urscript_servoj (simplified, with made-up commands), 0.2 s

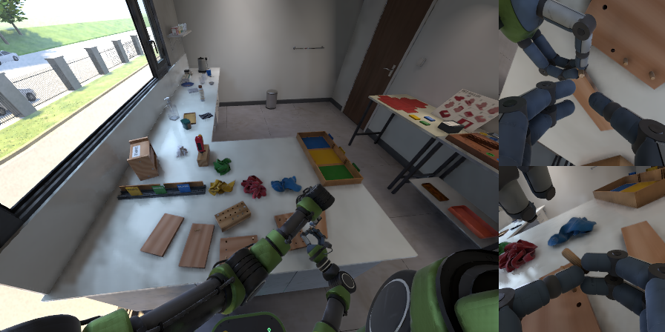R joints 47 -20 91 100 -81 -4, 461 -347 904, 99 -13 -10, -15 -94 -30, 0, tips 0 -7 129, 12 8 131, -12 5 129. L joints -55 42 62 -25 -90 -90, 471 -329 980, -9 -33 -94, 82 50 -26, 13, tips 0 16 145, 12 -15 146, -12 -14 146. Torso joints 677. Base. Head -6 43. Camera 112 -12 1688, 72 -7 -69, -10 -99 0
right: servoj([0.8271, -0.3426, 1.5803, 1.7475, -1.4160, -0.0650])
right: rq_move(255)
right: set_thumb([0.000, -0.007, 0.129])
right: set_index([0.012, 0.008, 0.131])
right: set_middle([-0.012, 0.005, 0.129])
left: servoj([-0.9641, 0.7282, 1.0791, -0.4278, -1.5773, -1.5677])
left: rq_move(229)
left: set_thumb([0.000, 0.016, 0.145])
left: set_index([0.012, -0.015, 0.146])
left: set_middle([-0.012, -0.014, 0.146])
set_torso([0.677])
set_base([0.000, 0.000, 0.0000])
set_head([-0.1031, 0.7558])

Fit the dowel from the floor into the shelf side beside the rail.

right: servoj([0.8173, -0.3393, 1.5774, 1.7488, -1.4066, -0.0656])
right: set_thumb([0.000, -0.005, 0.129])
right: set_index([0.012, 0.003, 0.127])
left: servoj([-0.9596, 0.7308, 1.0728, -0.4253, -1.5728, -1.5694])
left: rq_move(227)
left: set_thumb([0.000, 0.016, 0.146])
left: set_middle([-0.012, -0.014, 0.147])
